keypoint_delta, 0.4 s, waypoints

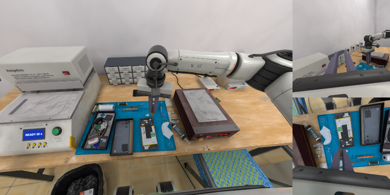R 32 388 291, 0 100 0, -98 0 20, 9. L -370 127 195, 62 -1 79, 79 0 -62, 24. Base. Head -5 46. Camera 481, 0 72 70, 100 0 0

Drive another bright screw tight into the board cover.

R500502499490501514510501486 L500500500
